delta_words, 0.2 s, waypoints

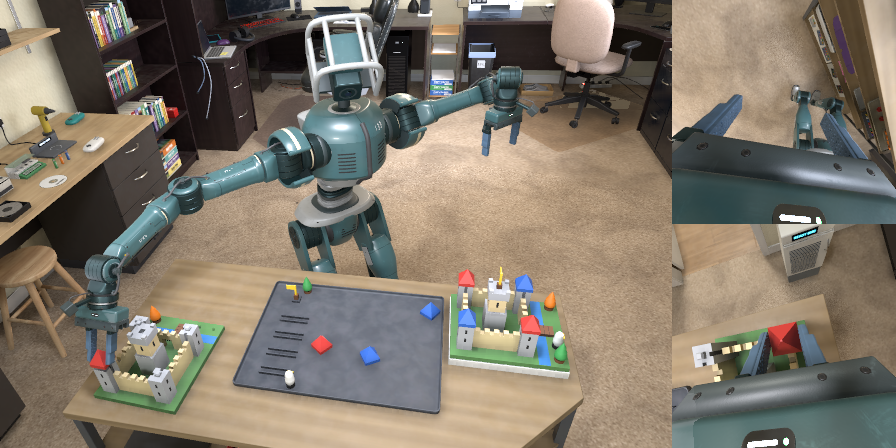R -597 883 776, -12 86 -49, -97 1 25, 39. L 460 691 1377, 1 100 0, -84 0 -55, 110. Base. Camera 1006, -3 57 82, 100 5 0

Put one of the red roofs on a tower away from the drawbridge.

R right 0 tipaway 0 close 11 L right 0 tipaway 0 B500500500
